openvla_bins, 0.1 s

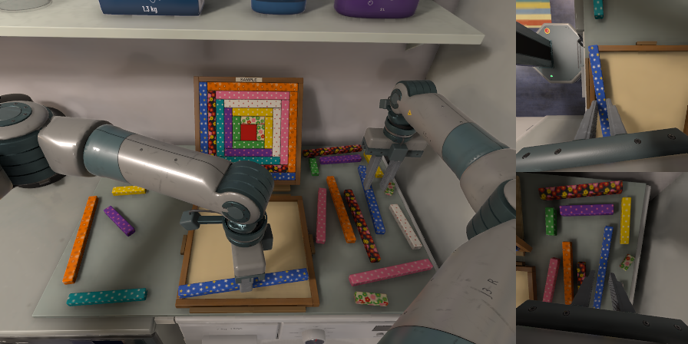R 313 32 800, -3 72 70, 100 5 -2, 33. L -26 214 599, -3 72 69, -16 -69 71, 21. Base. Camera 1492, 2 -72 -70

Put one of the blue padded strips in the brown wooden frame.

128 128 128 128 128 128 66 129 128 128 128 130 131 20 128 128 128
